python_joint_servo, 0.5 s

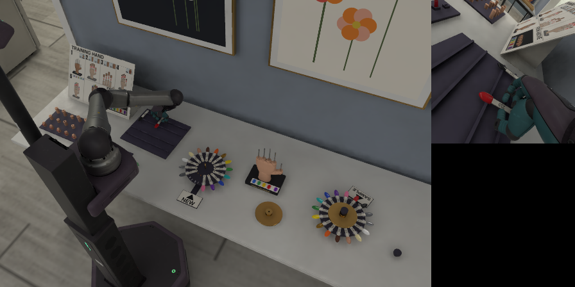R joints -47 106 -72 74 131 92 -131, 545 187 15, 0 0 -100, -8 100 0, 8, tips 18 30 107, 19 60 108, 7 45 63, -10 42 56, -22 42 51. Torso joints 814. Base. Camera -384 -880 1501, 50 39 -78, 57 -82 -4
arm.servo_j([-0.817, 1.857, -1.257, 1.284, 2.281, 1.611, -2.293])
arm.gripper.move(0.008)
arm.move_thumb(0.018, 0.030, 0.107)
arm.move_index(0.019, 0.060, 0.108)
arm.move_middle(0.007, 0.045, 0.063)
arm.move_ring(-0.010, 0.042, 0.056)
arm.move_little(-0.022, 0.042, 0.051)
torso.move(0.814)
base.move(0.000, 0.000, 0.000)

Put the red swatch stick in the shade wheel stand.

arm.servo_j([-0.819, 1.851, -1.259, 1.290, 2.277, 1.615, -2.292])
arm.gripper.move(0.007)
arm.move_thumb(0.018, 0.031, 0.106)
arm.move_index(0.018, 0.063, 0.108)
arm.move_middle(0.007, 0.044, 0.073)
arm.move_ring(-0.010, 0.041, 0.064)
arm.move_little(-0.021, 0.039, 0.056)
